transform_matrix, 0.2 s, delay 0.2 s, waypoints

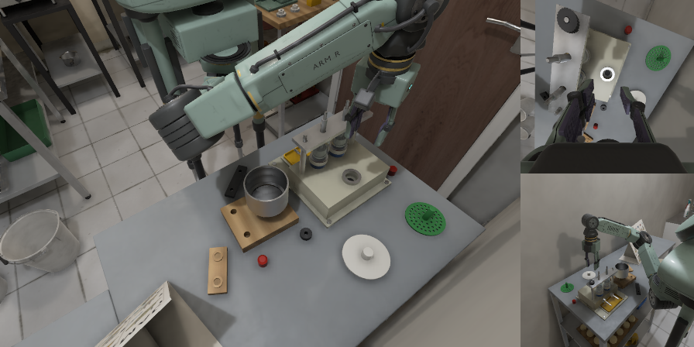R 609 121 214, -2 3 -100, 93 36 -1, 44. Base. Camera 868 -249 609, -56 27 -78, 50 86 -6
matrix: -0.357 0.934 -0.018 0.609 0.933 0.358 0.032 0.121 0.036 -0.006 -0.999 0.214; gripper: 0.044
base: 0.000 0.000 0.000

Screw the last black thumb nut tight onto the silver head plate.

matrix: -0.635 0.772 -0.024 0.623 0.772 0.636 0.017 0.084 0.029 -0.008 -1.000 0.196
base: 0.001 0.001 0.000
